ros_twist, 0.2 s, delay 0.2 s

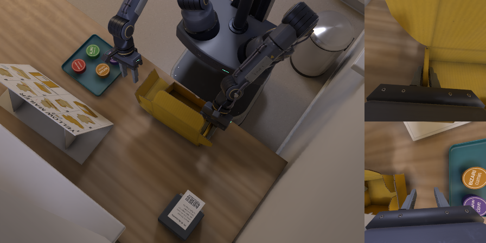R 507 -208 71, 27 28 -92, -6 -95 -31, 46. L 538 148 27, 65 -1 -76, -4 -100 -3, 17. Base. Camera 1006 247 1513, -30 -13 -95, -53 85 5

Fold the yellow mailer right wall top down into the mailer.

right_twist: {linear: {x: 0.026, y: 0.089, z: 0.013}, angular: {x: 0.00, y: 0.00, z: 0.07}}
right_gripper: {position: 0.046}
left_twist: {linear: {x: 0.000, y: 0.000, z: 0.000}, angular: {x: 0.00, y: 0.00, z: 0.00}}
left_gripper: {position: 0.017}
cmd_vel: {linear: {x: 0.000, y: 0.000}, angular: {z: 0.00}}
